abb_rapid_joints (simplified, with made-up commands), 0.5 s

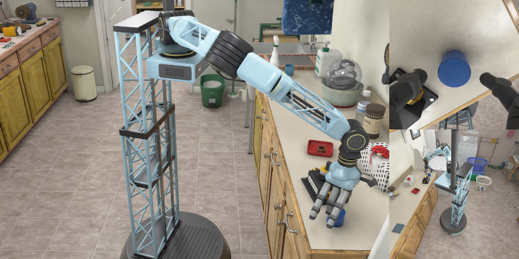R joints 54 83 53 77 108 -56 -51, 764 -314 75, -1 1 -100, -41 -91 0, 82, tips 0 -54 176, 30 125 157, 0 51 178, -30 124 157. Torso joints 841. Base. Camera 677 -1508 962, -30 83 -47, 94 33 -2
MoveAbsJ [54.1,83.3,52.9,77.5,107.8,-56.3,-50.6], v10, fine, tool0;
g_MoveTo 81.8;
Set_thumb [0.0,-54.1,175.7];
Set_index [30.3,124.5,156.9];
Set_middle [0.0,50.9,177.8];
Set_ring [-30.3,124.5,156.9];
Set_torso [841.2];
Set_base [0.0,0.0,0.0];

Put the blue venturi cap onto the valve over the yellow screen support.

MoveAbsJ [53.3,85.4,52.0,75.7,107.0,-55.1,-50.4], v60, fine, tool0;
g_MoveTo 64.9;
Set_thumb [0.0,-45.3,175.7];
Set_index [30.3,124.2,157.3];
Set_middle [0.0,41.9,177.8];
Set_ring [-30.3,124.4,157.0];
